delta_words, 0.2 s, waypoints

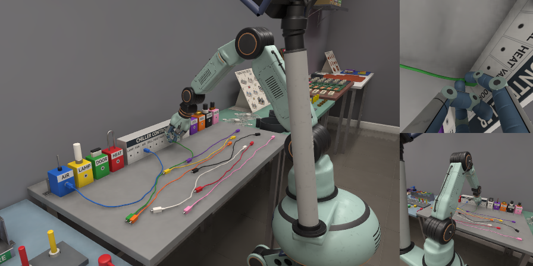R -123 492 1262, -39 88 26, -72 -47 50, 17, tips 0 28 101, 10 -1 145, -7 -9 142. Base. Camera 1354, 0 34 94, 100 -1 0

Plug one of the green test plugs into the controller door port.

R left 6 away 4 tipaway 0 close 15t500500502i486502495m512512498 B500500500
